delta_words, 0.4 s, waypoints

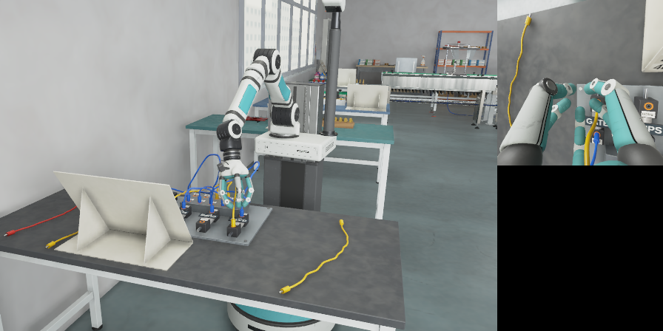R -36 531 1322, 11 91 -40, -24 42 87, 33, tips 0 -24 146, 23 -8 147, 14 20 147, -15 20 146, -23 -7 147. Base. Camera 1499, 0 29 96, 100 -1 0

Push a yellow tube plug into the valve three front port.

R right 1 up 10 near 3 tipaway 0 open 1t500499500i501500500m501500500r499501500l499499500 B500500500
